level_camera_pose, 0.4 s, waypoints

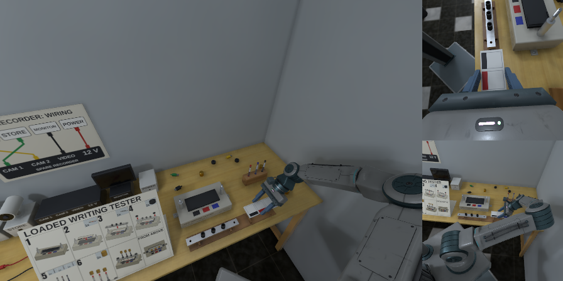R 219 732 422, -59 77 -24, -37 0 93, 55. Base. Camera 1570, 0 63 78, 100 0 0
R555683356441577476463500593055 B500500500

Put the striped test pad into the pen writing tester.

R545660357440576476462500593045
